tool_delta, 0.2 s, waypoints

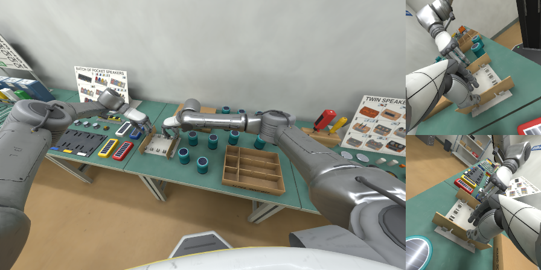R -173 564 494, -7 100 2, -97 -8 21, 17, tips 16 34 134, 25 67 135, 7 67 136, -11 43 71. L -329 563 529, 8 100 -2, -97 8 21, 17, tips 16 -34 134, 26 -67 136, 7 -67 136, -11 -43 72. Base. Camera 658, 0 74 67, 100 0 0

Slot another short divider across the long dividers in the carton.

R498498500500500500501t500500500i500500501m500500500r500500500 L501498501500500500501t500500500i500501500m500500500r500500500 B500500500
